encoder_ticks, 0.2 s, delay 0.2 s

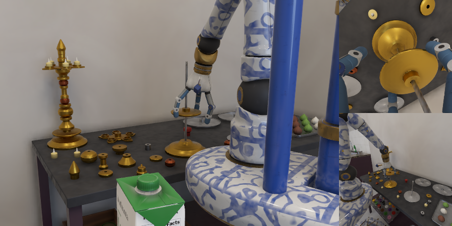R joints 43 1 15 136 11 33 -38, 367 -137 146, 21 1 -98, 98 0 21, 111, tips 0 -60 149, 61 26 147, -59 27 147. Torso joints 448. Base. Camera -339 850 443, 62 -75 -24, -77 -64 0
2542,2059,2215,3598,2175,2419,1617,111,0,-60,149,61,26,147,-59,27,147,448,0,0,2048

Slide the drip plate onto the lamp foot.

2529,2182,2212,3647,2177,2245,1602,96,0,-60,149,42,24,149,-42,25,148,449,0,0,2048
